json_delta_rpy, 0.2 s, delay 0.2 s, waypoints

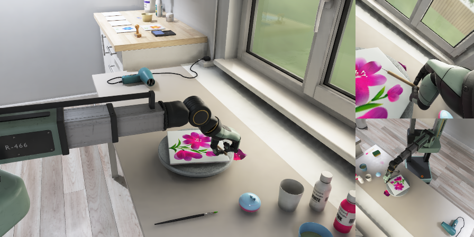R 573 -510 70, 4 -4 -100, 72 -69 5, 0, tips 18 36 105, 19 53 108, 6 44 68, -10 40 61. Camera -230 -701 677, 79 36 -50, 42 -91 0

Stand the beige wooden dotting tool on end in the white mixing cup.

{"arm": {"position": {"x": 0.3, "y": 0.5, "z": 24.3}, "rotation": {"roll": 0.5, "pitch": 0.2, "yaw": 0.0}, "thumb": {"thumb_x": 0.9, "thumb_y": 4.5, "thumb_z": -2.2}, "index": {"index_x": 1.1, "index_y": -5.0, "index_z": -3.1}, "middle": {"middle_x": 0.0, "middle_y": 0.0, "middle_z": -4.2}, "ring": {"ring_x": 0.0, "ring_y": 1.1, "ring_z": -3.8}}}
